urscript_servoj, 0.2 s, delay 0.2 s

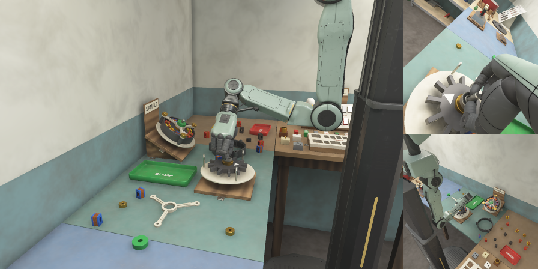R joints 6 -11 119 40 -104 -79, 371 98 105, 1 2 -100, 11 99 2, 4, tips 22 39 127, 24 72 129, 8 53 89, -13 49 79. Torso joints 755. Base. Camera 204 1029 512, 26 -91 -32, -96 -27 0
servoj([0.1046, -0.1853, 2.0687, 0.6906, -1.8088, -1.3731])
rq_move(246)
set_thumb([0.022, 0.039, 0.127])
set_index([0.024, 0.072, 0.129])
set_middle([0.008, 0.053, 0.089])
set_ring([-0.013, 0.049, 0.079])
set_torso([0.755])
set_base([0.000, 0.000, 0.0000])

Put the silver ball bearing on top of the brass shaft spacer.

servoj([0.0994, -0.1892, 2.0001, 0.6772, -1.7535, -1.4142])
rq_move(240)
set_thumb([0.022, 0.038, 0.130])
set_index([0.023, 0.076, 0.132])
set_ring([-0.013, 0.049, 0.080])
set_torso([0.753])
